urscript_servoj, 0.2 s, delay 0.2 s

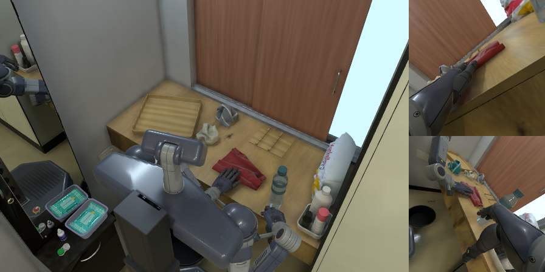R joints -50 -25 93 136 77 -100 -41, 293 -231 932, 15 15 -98, 71 67 21, 96, tips 15 -12 123, 21 105 125, 4 106 125, -13 107 122, -28 104 102. L joints 22 60 -134 97 -15 -86 124, 464 59 754, 47 1 -88, -88 -3 -47, 30, tips 55 -104 74, 26 -144 96, 5 -153 102, -18 -145 97, -40 -123 85. Torso joints 551. Base. Camera -453 -498 2235, 55 43 -72, 60 -80 -1
servoj([-0.8787, -0.4281, 1.6173, 2.3764, 1.3395, -1.7441, -0.7239]) # right
rq_move(0) # right
set_thumb([0.015, -0.012, 0.123]) # right
set_index([0.021, 0.105, 0.125]) # right
set_middle([0.004, 0.106, 0.125]) # right
set_ring([-0.013, 0.107, 0.122]) # right
set_little([-0.028, 0.104, 0.102]) # right
servoj([0.3800, 1.0532, -2.3357, 1.6851, -0.2631, -1.4923, 2.1728]) # left
rq_move(176) # left
set_thumb([0.055, -0.104, 0.074]) # left
set_index([0.026, -0.144, 0.096]) # left
set_middle([0.005, -0.153, 0.102]) # left
set_ring([-0.018, -0.145, 0.097]) # left
set_little([-0.040, -0.123, 0.085]) # left
set_torso([0.551])
set_base([0.000, 0.000, 0.0000])

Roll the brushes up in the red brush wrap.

servoj([-0.8800, -0.4285, 1.6184, 2.3765, 1.3397, -1.7440, -0.7233]) # right
set_index([0.021, 0.106, 0.124]) # right
set_ring([-0.013, 0.106, 0.122]) # right
set_little([-0.028, 0.105, 0.102]) # right
servoj([0.3819, 1.0650, -2.3159, 1.6588, -0.2499, -1.4508, 2.1620]) # left
rq_move(178) # left
set_thumb([0.055, -0.104, 0.075]) # left
set_index([0.027, -0.143, 0.097]) # left
set_middle([0.004, -0.154, 0.102]) # left
set_ring([-0.017, -0.145, 0.098]) # left
set_base([0.000, 0.000, 0.0002])
